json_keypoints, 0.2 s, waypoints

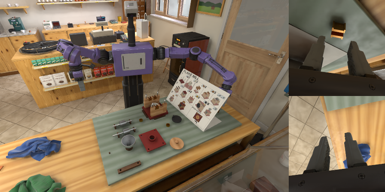R 480 -360 325, 0 0 -100, 97 24 0, 30. L 530 612 87, 29 -28 -92, 68 73 0, 43. Base. Camera 1300 -119 816, -79 14 -59, 18 98 -1
{"right": {"points": [480.6, -359.9, 444.9, 456.2, -365.8, 324.9, 504.4, -353.8, 324.8]}, "left": {"points": [494.5, 645.0, 196.9, 551.1, 634.9, 87.0, 508.5, 589.0, 87.1]}, "base": [0.0, 0.0, 0.000]}

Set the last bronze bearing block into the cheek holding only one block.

{"right": {"points": [481.0, -360.1, 444.6, 456.8, -365.8, 324.6, 505.2, -354.6, 324.6]}, "left": {"points": [501.0, 639.2, 182.0, 557.5, 629.6, 72.0, 514.6, 584.1, 71.7]}, "base": [0.2, 0.0, -0.001]}
